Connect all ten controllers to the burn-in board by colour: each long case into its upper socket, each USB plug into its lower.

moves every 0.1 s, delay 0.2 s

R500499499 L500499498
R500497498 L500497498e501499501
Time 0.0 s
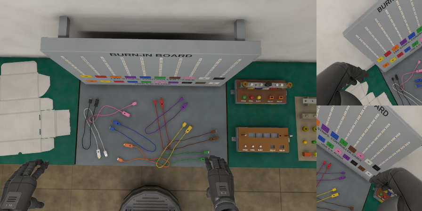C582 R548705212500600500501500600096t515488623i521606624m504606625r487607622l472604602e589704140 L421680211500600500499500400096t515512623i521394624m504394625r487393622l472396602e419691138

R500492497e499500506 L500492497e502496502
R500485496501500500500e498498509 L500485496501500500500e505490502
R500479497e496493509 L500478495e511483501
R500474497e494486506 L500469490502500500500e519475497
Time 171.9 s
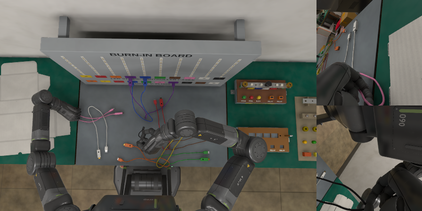C582 R490730244428563529475514404000t518540607i519551608m506545562r490544555l478542551e592726235 L396822277527594521437500578000t516458607i519449608m507455563r490457556l478458551e382757216

R561498498507507492500
R561498498506508492500
R562497498505508491500
R561498498503508491500
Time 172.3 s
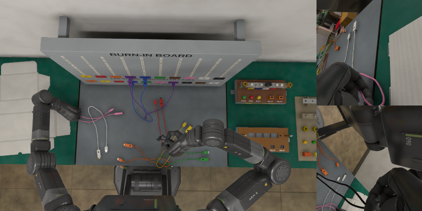C582 R515729245438567542467527409000t518540607i519551609m506545562r490544555l478542551e609721218 L396822277527594521437500577000t516458607i519449608m507455563r490457556l478458551e382757217

R560498499503509492500
R560498503501509493500
R559498510500509493500
R554500522499509494500
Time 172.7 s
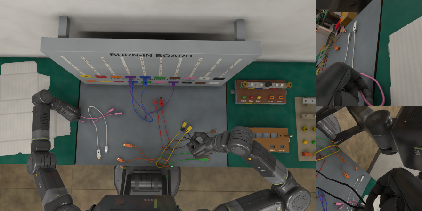C582 R539729245451570552460535415000t518540607i519551609m506545562r490544555l478542551e620714196 L396822277527594522437500578000t516458607i519449608m507455563r490457556l478458551e382757217

R549502534498510494500
R540504544496509495500
R534504550495509496500
R531504553494509496500
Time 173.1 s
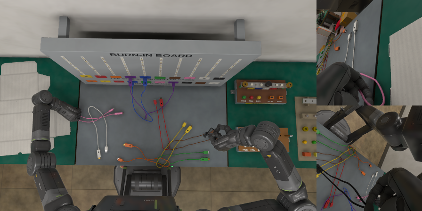C582 R561729254463575556453537420000t518540607i519551609m506545562r490544555l478542551e623710187 L396822277527594522437500577000t516458607i519449608m507455563r490457556l478458551e382757217

R530504553493509497500
R529505553492509498500
R527508552491509499500e478498546
R520518547491508499500e479494539
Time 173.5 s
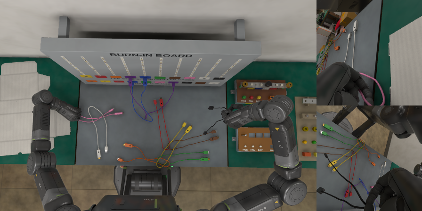C582 R576732277473581551444530423000t518540607i519551609m506545562r490544555l478542551e616715207 L396822277527594522437500577000t516458607i519449608m507455563r490457556l478458551e382757217

R510530538491507499500
R494541516491507500500
R482546492491507501500
R477546472492506501500t503517488i504484487
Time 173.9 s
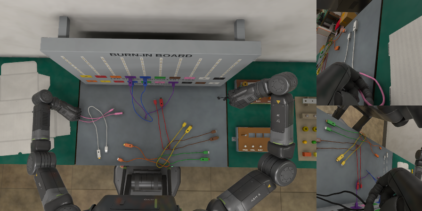C582 R581741291477587544437521425000t518540607i519551609m506545562r490544555l478542551e610714218 L396822277527594521437500578000t516458607i519449608m507455563r490457556l478458551e382757217

R477541461492506502500t503518487i504483486
R478538456492505503500t503519487i504482486
R478536456492505503500
R478536455492504503500
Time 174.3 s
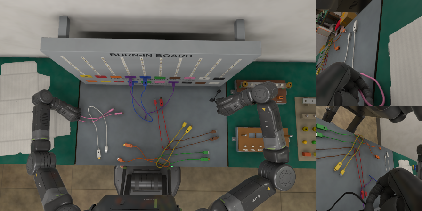C582 R573758280479591535431512429000t518540607i519551609m506545562r490544555l478542551e613721212 L396822277527594522437500577000t516458607i519449608m507455563r490457556l478458551e382757216

R478535455493503503500
R479536455495502502500
R480538455496502502500
R481539455498501501500i504482485
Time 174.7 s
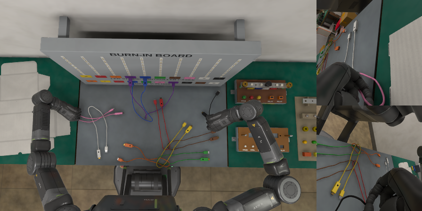C582 R565773263478594527427502432000t518540607i519551609m506545562r490544555l478542551e618723199 L396822277527594521437500578000t516458607i519449608m507455563r490457556l478458551e382757217

R481541456t503517488i504484487
R482541458t503518487i504483486
R483542459t503517488i504484487
R483542459t503518487i504483486
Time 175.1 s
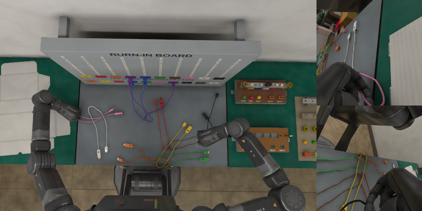C582 R558789245477594525426500433000t518540607i519551609m506545562r490544555l478542551e621722190 L396822277527594522437500578000t516458607i519449608m507455563r490457556l478458551e382757217

R483540460t503519487i504482486
R485537464
R487533468i504482485
R490527474
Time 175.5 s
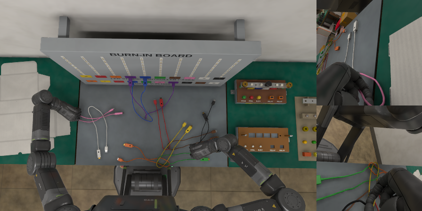C582 R551805230477594525426500433000t518540607i519551609m506545562r490544555l478542551e621724185 L396822277527594522437500578000t516458607i519449608m507455563r490457556l478458551e382757217

R492521481
R496512490t502515490i503485489
R498504496t501511493i502489492m500501499l500501499
Rt501510494i502490493l500501500
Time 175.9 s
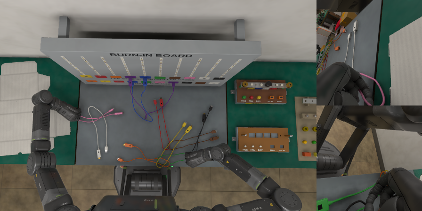C582 R547816220477594525426500433000t518540607i519551609m506545562r490544555l478542551e621727183 L396822277527594522437500578000t516458607i519449608m507455563r490457556l478458551e382757217

R500499500
Rm500500501
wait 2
Rl500499500
R499500501r500500501
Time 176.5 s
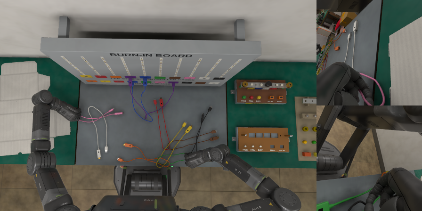C582 R547816220477594525426500433000t518540607i519551609m506546562r490544555l478542550e621728183 L396822277527594522437500577000t516458607i519449608m507455563r490457556l478458551e382757217

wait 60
Rt501508495i502493494m500499501r500499500l501500501
Rt500499498i500503497m500500502r500498503
Rt500489499i499514499m500497507r500497507l501498505
Rt500485500i498516499m500499510r500498508l501498508
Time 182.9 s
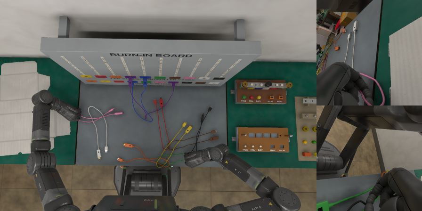C582 R547816220477594525426500433000t517540607i519552609m506545563r490543556l478541551e621728184 L396822277527594522437500577000t516458607i519449608m507455563r490457556l478458551e382757217

Ri498514501m500499508
Ri499506500m500501505r500499503
Rm500500502r500500502
hold
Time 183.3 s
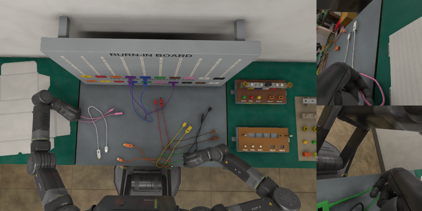C582 R547816220477594525426500433014t517526606i517568608m506543573r490540565l479539559e621728184 L396822277527594522437500577000t516458607i519449608m507455563r490457556l478458551e382757217

R502499501
R504499503
R506494506
R508485509501501501500
R509479514502505501500
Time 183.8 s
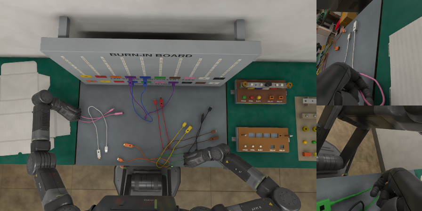C582 R548816221477594525426500433016t518525606i517569607m506543574r490540566l479539559e621728184 L396822277527594522437500577000t516458607i519449608m507455563r490457556l478458551e382757217

R511481521503509502500
R512488528505514504500
R513494531506517505500
R513498530507518504500
